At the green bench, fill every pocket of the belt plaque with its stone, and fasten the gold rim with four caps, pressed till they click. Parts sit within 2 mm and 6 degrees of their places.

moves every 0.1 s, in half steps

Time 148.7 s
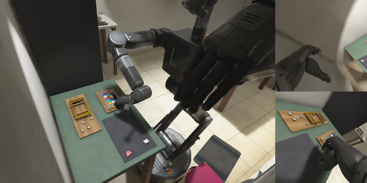C541 R489678413498600502412497548013t517527606i517567607m507543574r490540566l479539559e476592458 L532543310500600500585500552096t515512623i521394624m504394625r487393622l472396602e611539349

R539498456500420500500
R539498458498420500500e506496493
R537498457498420500500e494514507
R537500457498420500500e489518514
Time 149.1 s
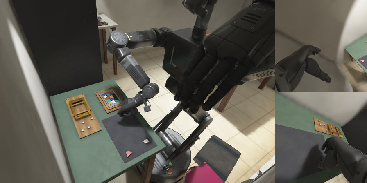C541 R496678404497600501400497493013t517527606i517567607m507543574r490540566l479539559e478591456 L533544310500600500585500552096t515512623i521394624m504394625r487393622l472396602e611539349

R537500457498420500500e488518516
R537498457498420500500e490514516
R535498457498420500500e492500515
R535498455498420500500e493486513
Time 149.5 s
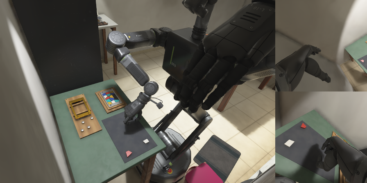C541 R504678394497600498420497439013t517527606i517567607m507543574r490540566l479539559e476593459 L532543310500600500585500552096t515512623i521394624m504394625r487393622l472396602e611539349

R537500455500420500500e490502516
R537498457500420500500e487514522
R535496457499420498500e486520523
R535498457499420498500e490518516
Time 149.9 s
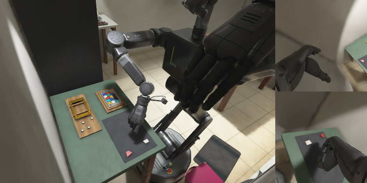C541 R512678385499600498466497406013t517527606i517567607m507543574r490540566l479539559e474595462 L533544310500600500585500552096t515512623i521394624m504394625r487393622l472396602e611539349

R533498456499420498500e497514505
R533504456500422498500e508502485
R535512457500424498500e518490469
R529518464499438498500e524494460
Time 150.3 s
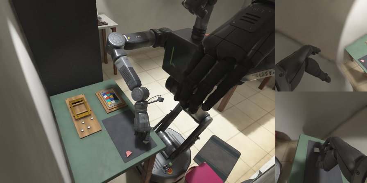C541 R519680376500600498521498402013t517527606i517567607m507543574r490540566l479539559e475595460 L532543310500600500585500552096t515512623i521394624m504394625r487393622l472396602e611539349

R519518474496454499500e523492464
R509518488498474500500e516500475
R503514497498488500500
R502506500
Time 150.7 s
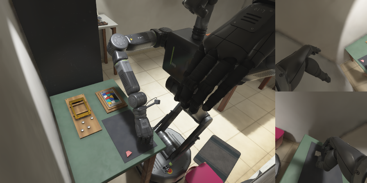C541 R521684373501600497537497407013t517527606i517567607m507543574r490540566l479539559e478595455 L532543310500600500585500552096t515512623i521394624m504394625r487393622l472396602e611539349

hold
hold
hold
R500504502
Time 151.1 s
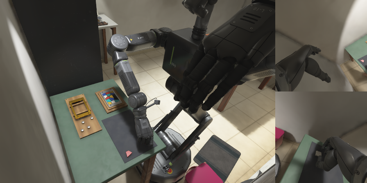C541 R521684373501600497537497407013t517527606i517567607m507543574r490540566l479539559e478595455 L532543310500600500585500552096t515512623i521394624m504394625r487393622l472396602e611539349

R500512502500498500500
R500514502
R500512502
R500506502
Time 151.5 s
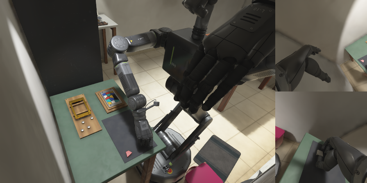C541 R521687372502600497538497407013t517527606i517567607m507543574r490540566l479539559e479597454 L532544310500600500585500552096t515512623i521394624m504394625r487393622l472396602e611539349

hold
R501498502
Rt500503500i500498500
Rt500505500i500496500
hold
Ri500496500
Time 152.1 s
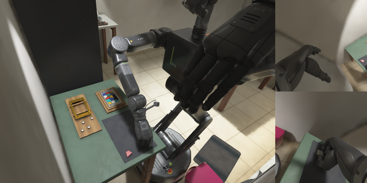C541 R521687372502600497538497407007t517531606i518564607m507543574r490540566l479539559e479598454 L532544310500600500585500552096t515512623i521394624m504394625r487393622l472396602e611539349

Ri500496500
Rt500501500i500496500
Rt500498500i500499500
Rt501501498i501498498m500500498r500500498l500500498
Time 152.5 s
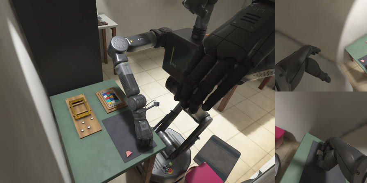C541 R521687372502600497538497407006t517531607i518561608m507543574r490540566l479539559e479597454 L532544310500600500585500552096t515512623i521394624m504394625r487393622l472396602e611539349

Rt501502498m500500497r500500497
Rt501504499i501496499m500500497l501500497
Rt500503499m500500497r500500497
Ri500495499m500500497r500500497l501501498
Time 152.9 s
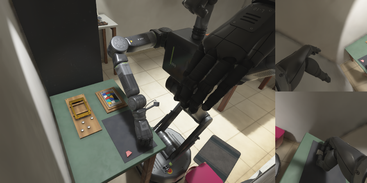C541 R521687372502600497538497407005t518532606i518561608m507543571r490540563l479539557e479597454 L532544310500600500585500552096t515512623i521394624m504394625r487393622l472396602e611539349

Rm500500497l500500498
Rm500500497r500500497l500500498
R500494502m500500497l500500498
R499484504
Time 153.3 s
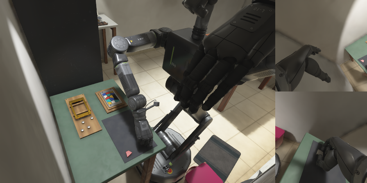C541 R521687372502600497538497407006t518532606i518561608m507543567r490540560l479540554e479597454 L532544310500600500585500552096t515512623i521394624m504394625r487393622l472396602e611539349

R499470506500504500500m500501498r500501498l500501498
R498458510500512500500
R493458521500528500500e477504536
R484462535500550500500r500502499l500501500e466540556
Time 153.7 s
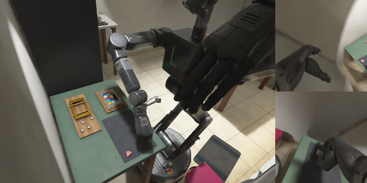C541 R520680374501600497529497404006t518532606i518561608m507544565r490541558l478540552e476595458 L533544310500600500585500552096t515512623i521394624m504394625r487393622l472396602e611539349

R475476545500568500500e468558558
R470486548500578500500
R470494550500582500500
R472498551500582502500
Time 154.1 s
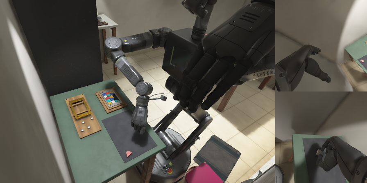C541 R514677384500600497477497403006t518532606i518561608m507544565r490543557l478541552e471606468 L532543310500600500585500552096t515512623i521394624m504394625r487393622l472396602e611539349

R474500551501582502500
R474500551502582500500
R473500553502582500500e510516482
R471502553502582500500e514514477
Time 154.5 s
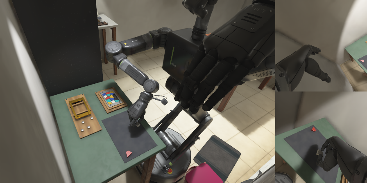C541 R508676394498600497427497432006t518532606i518561608m507544565r490543557l478541552e472611467 L533544310500600500585500552096t515512623i521394624m504394625r487393622l472396602e611539349

R471502553502582500500
R471502553502582500500e512504476
R473500553502582500500e512472468
R473500553504582501500e511446463
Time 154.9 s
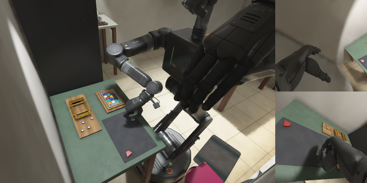C541 R502677404497600498401497484006t518532606i518561608m507544565r490543557l478541552e474611464 L532543310500600500585500552096t515512623i521394624m504394625r487393622l472396602e611539349

R471500553504582499500e509436469
R471500553502584499500e507444479
R471498553502584500500e505458489
R471500553502584499500e500464498
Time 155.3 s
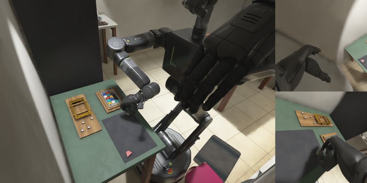C541 R496677415497600501409497541006t518532606i518561608m507544565r490543557l478541552e475601460 L533544310500600500585500552096t515512623i521394624m504394625r487393622l472396602e611539349

R469500552502582499500t498503499i501495497e493478511
R469498552502582500500e486500525
R471498555502582500500e485496529
R471498553500582498500e484490533
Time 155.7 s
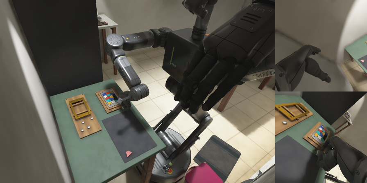C541 R489677425498600503447496585006t517531607i518561608m507544565r490543557l478541552e473598464 L532543310500600500585500552096t515512623i521394624m504394625r487393622l472396602e611539349

R469498552500582500500e479490544
R469498552500582500500e481486545
R471498553500582500500e482486551
R469496552500582500500e479500563
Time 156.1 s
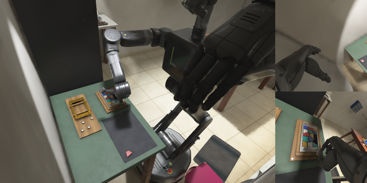C541 R483677436500600503504497600006t516531607i518561607m507544565r490543557l478541552e469595474 L532543310500600500585500552096t515512623i521394624m504394625r487393622l472396602e611539349

R471502553500582498500e478512575
R471500553500582498500
R469498552500580500500t501504497i501496498
R471506553500578500500
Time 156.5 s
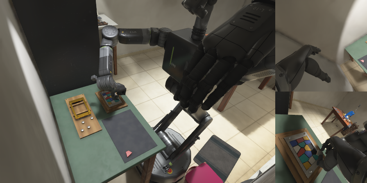C541 R477677446502600503559496581006t516531607i518561607m507544565r490543557l478541552e465597490 L532543310500600500585500552096t515512623i521394624m504394625r487393622l472396602e611539349

R474512547500570500500
R481516537500556500500
R486518523500536500500
R493514513500518500500
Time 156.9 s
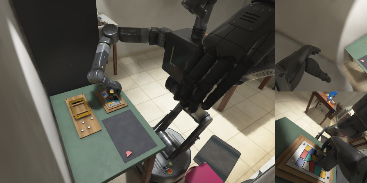C541 R472680454503600502586496550006t517532607i518561608m507544565r490543557l478541552e464600503 L532543310500600500585500552096t515512623i521394624m504394625r487393622l472396602e611539349

R499510506
hold
R502500500500500502500
hold
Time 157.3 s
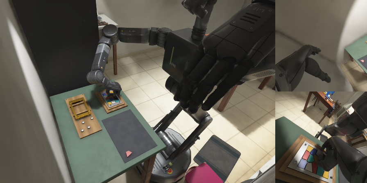C541 R472682454503600502588496548006t517532607i518561608m507544565r490543557l478541552e464601504 L532544310500600500585500552096t515512623i521394624m504394625r487393622l472396602e611539349

hold
hold
R501500502500498500500
R501502502
R501506502
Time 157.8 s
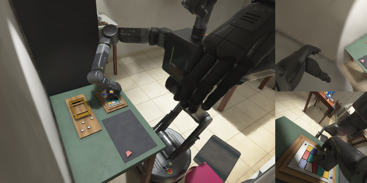C541 R472682454503600502587496549006t517532607i518561608m507544565r490543557l478541552e464601504 L532543310500600500585500552096t515512623i521394624m504394625r487393622l472396602e611539349

R500508502
R501508502
R501506502
R502504500
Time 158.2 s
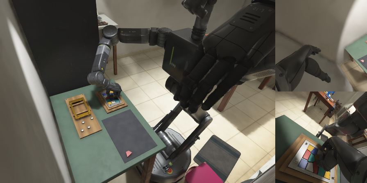C541 R472684454503600502587496549006t517532607i518561608m507544565r490543557l478541552e464602504 L532543310500600500585500552096t515512623i521394624m504394625r487393622l472396602e611539349

hold
hold
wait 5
Rt500502499i500498499
Rt500501500i500499500
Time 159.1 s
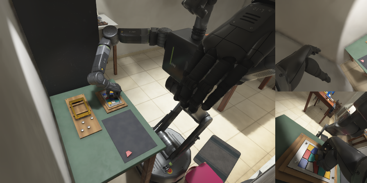C541 R472684454503600502587496549006t517532607i518561608m507544565r490543557l478541552e464602503 L532543310500600500585500552096t515512623i521394624m504394625r487393622l472396602e611539349

Rt500499500i500501500
Rt500498500i500502500
Rt500497500
Rt500499500i499502500m500499503r500499502l500499502
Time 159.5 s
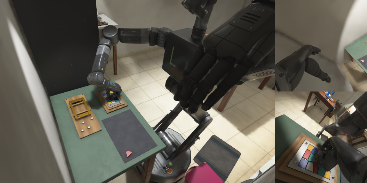C541 R472684454503600502587496549009t517529607i518563608m507544565r490543557l478541552e464602503 L532543310500600500585500552096t515512623i521394624m504394625r487393622l472396602e611539349

R502494500m500500506r500500504l500499504
R502488500m500500506r500499504
R503480497498496500500m500500506l500500503
R505474489500488500500r500500502
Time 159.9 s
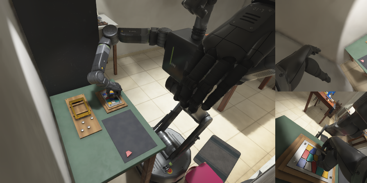C541 R473682453503600502586497550009t517530607i518564608m507544572r490541561l478540557e464601503 L532543310500600500585500552096t515512623i521394624m504394625r487393622l472396602e611539349

R509474469500472500500t500495500i499505500r500500502l500500502
R517478446500452500500t500493500i499507500m500500501
R523484427500436500500r500500502
R526492416500428500500
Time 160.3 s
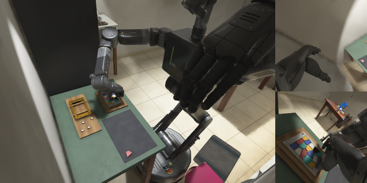C541 R475678444503600503568496573018t517524607i517570608m507544574r490542563l478540558e465599490 L532543310500600500585500552096t515512623i521394624m504394625r487393622l472396602e611539349

R527496412500424500500r500500502
R526498414500422500500r500499502l501499501
R527498412500422502500
R526500414498422501500
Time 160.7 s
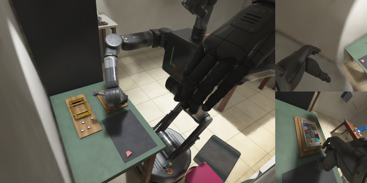C541 R480678425501600504519496598019t517523607i517571608m507544574r490541566l478539559e471600466 L532544310500600500585500552096t515512623i521394624m504394625r487393622l472396602e611539349

R526500414498422500500
R526498414500422500500e551504422
R526498414500422500500e548522435
R526498414498422500500e540536452
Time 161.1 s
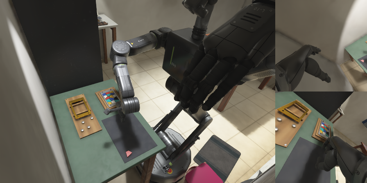C541 R486678404499600504458496590019t517523607i517571608m507544574r490541566l479539559e482601450 L533543310500600500585500552096t515512623i521394624m504394625r487393622l472396602e611539349

R526500414498422500500e538542460
R524498415498422501500e534540467
R524498415498422501500e534536471
R526500414498422501500e532534477
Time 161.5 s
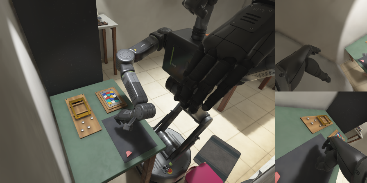C541 R492678386498600503416496554019t517523607i517571608m507544574r490541566l479539559e489609443 L532544310500600500585500552096t515512623i521394624m504394625r487393622l472396602e611539349

R526498414498422500500e529532480
R524498413498422500500e524534487
R524502415498422500500e521538490
R524508415496424499500e520534492
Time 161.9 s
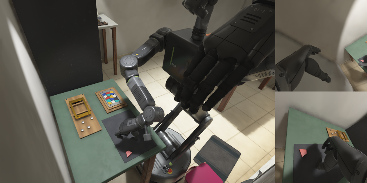C541 R497678367497600502400497502019t517523607i517571608m507544574r490541566l479539559e495616439 L533544310500600500585500552096t515512623i521394624m504394625r487393622l472396602e611539349

R520514425496432499500e517530498
R516522442496446499500e515526497
R511524463498464501500
R504518482498482500500
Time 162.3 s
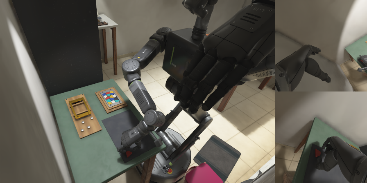C541 R500682356496600500405497468019t517523607i517571608m507544574r490541566l479539559e498621438 L532544310500600500585500552096t515512623i521394624m504394625r487393622l472396602e611539349

R499512496498494500500
hold
hold
R501498504
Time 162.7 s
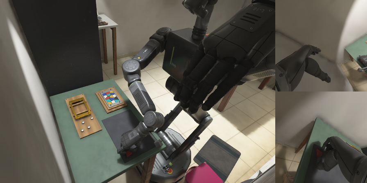C541 R500684355497600499406497467019t517523607i517571608m507544574r490541566l479539559e498622438 L532543310500600500585500552096t515512623i521394624m504394625r487393622l472396602e611539349

hold
hold
hold
R499498504
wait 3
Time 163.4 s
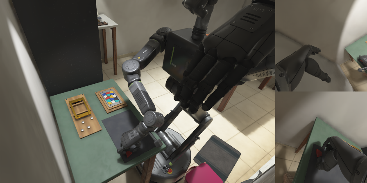C541 R500684356497600499406497467019t517523607i517571608m507544574r490541566l479539559e498622438 L532544310500600500585500552096t515512623i521394624m504394625r487393622l472396602e611539349

R499504504
R499512504500498500500
R499514504
R501510502
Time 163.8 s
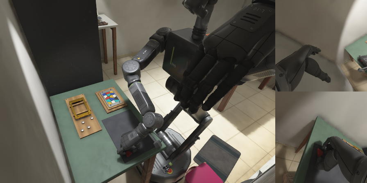C541 R500686356497600500406497467019t517523607i517571608m507544574r490541566l479539559e498623439 L532544310500600500585500552096t515512623i521394624m504394625r487393622l472396602e611539349

R501506502e506512501
Re506514501
hold
hold
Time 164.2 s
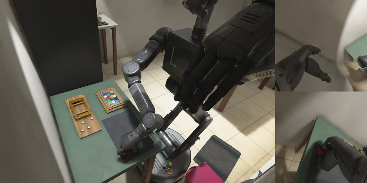C541 R500687356497600499406497467019t517523607i517571608m507544574r490541566l479539559e499625439 L532543310500600500585500552096t515512623i521394624m504394625r487393622l472396602e611539349

hold
Rt500505500i500495500
hold
Ri500495500
Ri500495500
Rt500499500i500497500
Rt500499499i501498499
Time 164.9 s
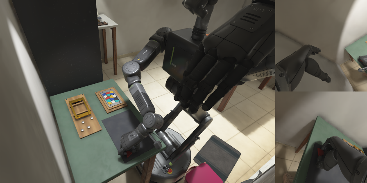C541 R500687356497600499406497467013t517526607i517565609m507544574r490541566l479539559e499625439 L532543310500600500585500552096t515512623i521394624m504394625r487393622l472396602e611539349

Rt500502498i501497498m500500497r500500497l500500497
hold
Rt500505499i500496499m500500497l501500497
Rt500504499i500495498m500500497r500500497l501501498
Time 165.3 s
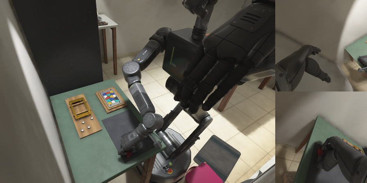C541 R500687356497600499406497467013t518527606i518566608m507544571r490541563l479539556e499625439 L532544310500600500585500552096t515512623i521394624m504394625r487393622l472396602e611539349

Rm500500497l501501498
Rm500500497r500500497l500500498
Rm500500497r500500497l500500498
hold
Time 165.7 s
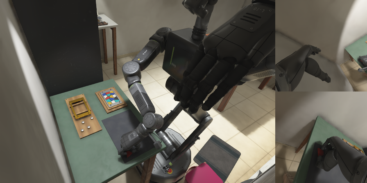C541 R500687356497600499406497467013t518527607i517565608m507544567r491541560l479540554e499625439 L532543310500600500585500552096t515512623i521394624m504394625r487393622l472396602e611539349

R501490502m500500497r499501498l500501498
R501478504
R497466514498496500500
R493460531500492500500
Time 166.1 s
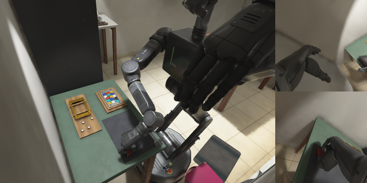C541 R500684357497600499406497466013t518527607i517565608m507544564r490541558l479541552e497623440 L533544310500600500585500552096t515512623i521394624m504394625r487393622l472396602e611539349

R486462558500486500500m500501500r500501499
R478470583500478500500
R473484605500472500500e417494598
R471492614500470500500
